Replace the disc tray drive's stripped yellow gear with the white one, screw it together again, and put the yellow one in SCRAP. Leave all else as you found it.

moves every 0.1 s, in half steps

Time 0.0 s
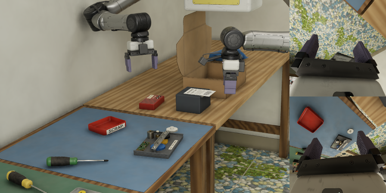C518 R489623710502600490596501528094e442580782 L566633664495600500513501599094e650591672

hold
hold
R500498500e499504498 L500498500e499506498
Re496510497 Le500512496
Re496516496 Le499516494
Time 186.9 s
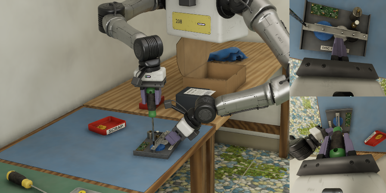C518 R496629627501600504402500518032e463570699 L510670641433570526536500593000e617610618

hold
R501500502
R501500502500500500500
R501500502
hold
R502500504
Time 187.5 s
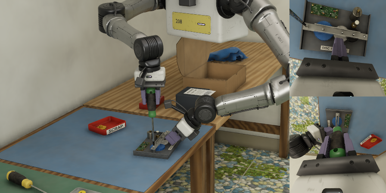C518 R496629627501600504401500513032e464570699 L510670641433570526536500593000e617610618

R502508504
R501514502500506500500
R503512501500546500500
R504506503500588500500
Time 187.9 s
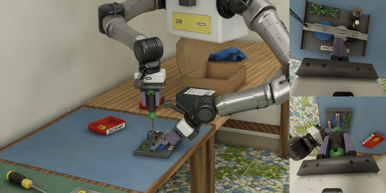C518 R497630627501600504403500526032e464570699 L510670641433570526536500593000e617610618

R504506503500610500500
R503506501500614500500
R503506501502616499500
R501506502500616500500
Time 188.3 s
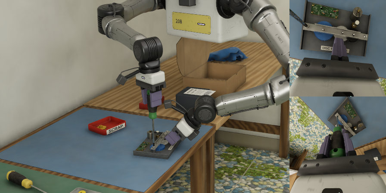C518 R497630626504600502451500587032e463571700 L510670641433570526536500593000e617610618

R501506502500616500500
R501506502500616500500
R500506500500616500500
R500506500502616499500
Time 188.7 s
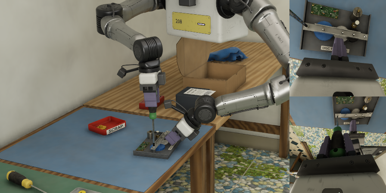C518 R497630626504600498532500595032e462571700 L510670641433570526536500593000e617610618

R498506501502616499500
R499506503500616500500
R500506504500616500500
R499506503500614500500
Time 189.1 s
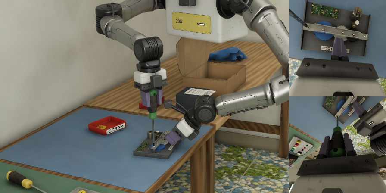C518 R497630626501600496592500540032e461571701 L510670641433570526536500593000e617610618

R499506503502614499500
R499506503502616499500
R500506504500616500500
R500506504500616500500
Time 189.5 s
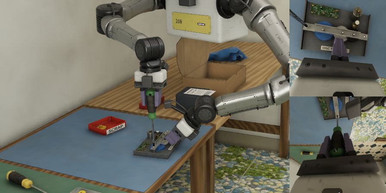C518 R496630626498600496591500460032e462571700 L510670641433570526536500593000e617610618

R500506504500616500500
R500506504502616499500
R500506504500616500500
R501506506500616500500
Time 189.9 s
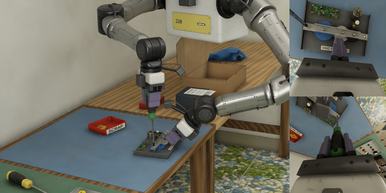C518 R496630626496600499532500405032e463571700 L510670641433570526536500593000e617610618

R503506505499616498500
R502504504499608498500
R502498504502570499500
R502490504502520499500
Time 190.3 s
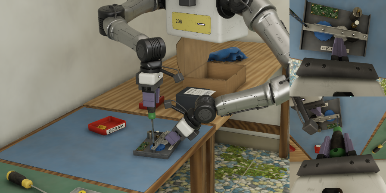C518 R496630626496600501463500407032e464572699 L510670641433570526536500593000e617610618

R501490502500460500500
R500496500500414500500
R502500499500392500500
R502500499500386500500
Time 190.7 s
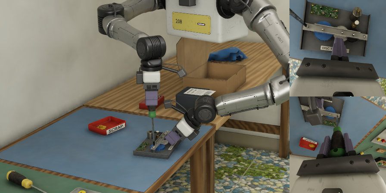C518 R496629626496600500512500401032e463571699 L510670641433570526536500593000e617610618

R500500500500386500500
R500500500500386500500
R502500499500386500500
R502500499500386500500
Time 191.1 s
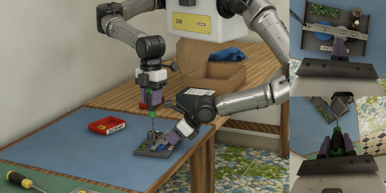C518 R496629626497600497581500442032e462570700 L510670641433570526536500593000e617610618

R503500501500386500500
R503500501500386500500
R502500504500386500500
R502500504500386500500
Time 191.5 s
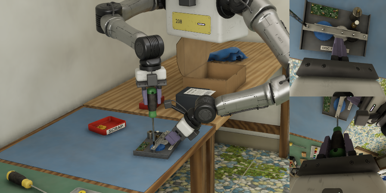C518 R497629626501600496598500521032e461570701 L510670641433570526536500593000e617610618

R501500502500386500500
R503500501500386500500
R504500503500384500500
R502500504500384500500
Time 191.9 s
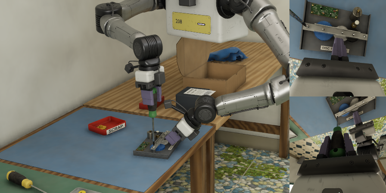C518 R497629626504600497550500586032e461570701 L510670641433570526536500593000e617610618

R500502504500386500500
R502502504500386500500
R502500504500386500500
R499500503500386500500
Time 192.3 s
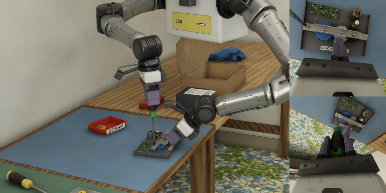C518 R497629627504600501471501596032e462570700 L510670641433570526536500593000e617610618

R497500504501384502500
R499500503501384502500
R499500503500386500500
R498500501500394500500
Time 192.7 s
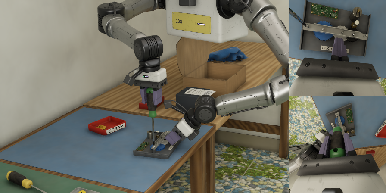C518 R497629627502600504409500542032e463570699 L510670641433570526536500593000e617610618

R498500501500432500500
R501500502
R501502502500496500500
hold
